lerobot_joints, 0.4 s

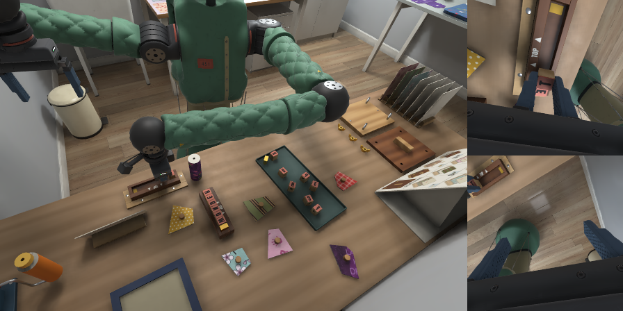R joints 161 74 -132 118 -62 106 -139, 537 -471 304, 0 0 -100, 0 -100 0, 110. L joints 96 5 -89 92 106 -89 12, 645 -260 62, -17 -5 -98, -95 -25 18, 23. Torso joints 452. Base. Camera 1091 -161 673, -61 18 -78, 22 98 5
{"right_j1.pos": 161.4, "right_j2.pos": 73.9, "right_j3.pos": -132.0, "right_j4.pos": 118.2, "right_j5.pos": -62.4, "right_j6.pos": 106.3, "right_j7.pos": -138.6, "right_grip.pos": 100, "left_j1.pos": 96.3, "left_j2.pos": 4.9, "left_j3.pos": -89.3, "left_j4.pos": 91.9, "left_j5.pos": 105.7, "left_j6.pos": -88.5, "left_j7.pos": 11.9, "left_grip.pos": 21, "t1.pos": 451.7, "forward.pos": 0.0, "left.pos": 0.0, "turn_left.pos": 0.0}

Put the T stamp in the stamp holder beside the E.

{"right_j1.pos": 161.4, "right_j2.pos": 73.8, "right_j3.pos": -131.9, "right_j4.pos": 118.1, "right_j5.pos": -62.3, "right_j6.pos": 106.4, "right_j7.pos": -138.6, "right_grip.pos": 100, "left_j1.pos": 96.5, "left_j2.pos": 5.2, "left_j3.pos": -90.0, "left_j4.pos": 92.1, "left_j5.pos": 105.9, "left_j6.pos": -87.9, "left_j7.pos": 11.7, "left_grip.pos": 17, "t1.pos": 450.3, "forward.pos": -0.1, "left.pos": 0.1, "turn_left.pos": 0.0}
